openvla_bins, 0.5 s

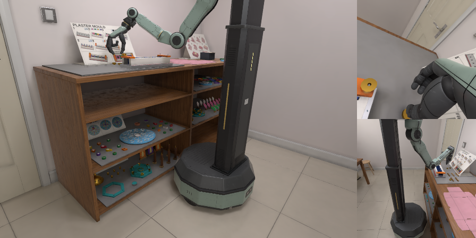R -409 -448 1372, -2 94 35, -94 10 -32, 36, tips 19 29 149, 31 84 150, 8 84 150, -14 49 80. Base. Camera 1045, 2 -94 -35

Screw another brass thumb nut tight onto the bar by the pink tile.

103 131 162 131 39 95 80 128 128 128 128 128 128 128 128 128 128 128 128 128 128 128
